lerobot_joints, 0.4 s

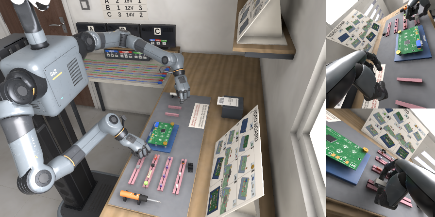R joints 23 39 -78 118 -13 -86 97, 420 -44 833, 10 0 -99, 98 -17 10, 7, tips 17 29 107, 25 61 108, 6 44 70, -13 41 63. L joints 20 75 -31 105 95 -51 -37, 537 312 913, 0 0 -100, -55 83 0, 16, tips 17 -23 108, 26 -69 109, 6 -44 75, -13 -40 66. Torso joints 712. Base. Camera 752 -691 1653, -24 75 -61, 96 26 -6
{"right_j1.pos": 22.8, "right_j2.pos": 38.6, "right_j3.pos": -77.6, "right_j4.pos": 118.1, "right_j5.pos": -13.5, "right_j6.pos": -86.4, "right_j7.pos": 96.7, "right_grip.pos": 7, "right_thumb_x.pos": 17.1, "right_thumb_y.pos": 29.1, "right_thumb_z.pos": 107.0, "right_index_x.pos": 25.2, "right_index_y.pos": 60.5, "right_index_z.pos": 108.3, "right_middle_x.pos": 5.6, "right_middle_y.pos": 43.7, "right_middle_z.pos": 70.4, "right_ring_x.pos": -13.2, "right_ring_y.pos": 40.6, "right_ring_z.pos": 62.7, "left_j1.pos": 19.9, "left_j2.pos": 74.6, "left_j3.pos": -31.3, "left_j4.pos": 104.9, "left_j5.pos": 95.4, "left_j6.pos": -50.8, "left_j7.pos": -37.0, "left_grip.pos": 17, "left_thumb_x.pos": 17.2, "left_thumb_y.pos": -23.3, "left_thumb_z.pos": 107.7, "left_index_x.pos": 25.9, "left_index_y.pos": -68.6, "left_index_z.pos": 109.4, "left_middle_x.pos": 5.6, "left_middle_y.pos": -43.8, "left_middle_z.pos": 74.8, "left_ring_x.pos": -13.1, "left_ring_y.pos": -40.2, "left_ring_z.pos": 66.3, "t1.pos": 712.2, "forward.pos": 0.0, "left.pos": 0.0, "turn_left.pos": 0.0}

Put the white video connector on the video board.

{"right_j1.pos": 28.9, "right_j2.pos": 25.7, "right_j3.pos": -78.2, "right_j4.pos": 112.9, "right_j5.pos": -10.4, "right_j6.pos": -94.9, "right_j7.pos": 95.3, "right_grip.pos": 0, "right_thumb_x.pos": 17.9, "right_thumb_y.pos": 35.1, "right_thumb_z.pos": 105.1, "right_index_x.pos": 24.7, "right_index_y.pos": 55.0, "right_index_z.pos": 106.3, "right_middle_x.pos": 5.6, "right_middle_y.pos": 43.8, "right_middle_z.pos": 65.9, "right_ring_x.pos": -13.2, "right_ring_y.pos": 41.1, "right_ring_z.pos": 58.2, "left_j1.pos": 19.9, "left_j2.pos": 74.6, "left_j3.pos": -31.3, "left_j4.pos": 105.0, "left_j5.pos": 95.5, "left_j6.pos": -50.8, "left_j7.pos": -37.0, "left_grip.pos": 17, "left_thumb_x.pos": 17.2, "left_thumb_y.pos": -24.0, "left_thumb_z.pos": 107.2, "left_index_x.pos": 26.3, "left_index_y.pos": -68.9, "left_index_z.pos": 109.3, "left_middle_x.pos": 5.6, "left_middle_y.pos": -43.9, "left_middle_z.pos": 74.1, "left_ring_x.pos": -13.3, "left_ring_y.pos": -39.9, "left_ring_z.pos": 66.2, "t1.pos": 712.0, "forward.pos": 0.0, "left.pos": 0.0, "turn_left.pos": 0.0}
